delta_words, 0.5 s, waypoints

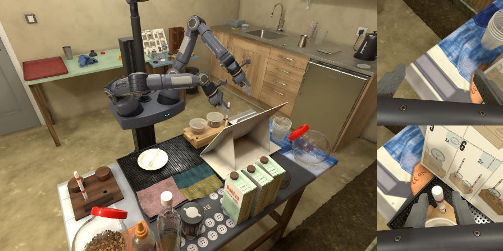R 214 612 1012, 66 74 -13, -20 0 -98, 36. L 368 576 1198, 65 74 -14, -21 0 -98, 104. Base. Camera 782, 0 58 82, 100 0 0

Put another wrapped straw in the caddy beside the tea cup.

R left 41 up 30 near 7 cw 2 L right 0 B500500500
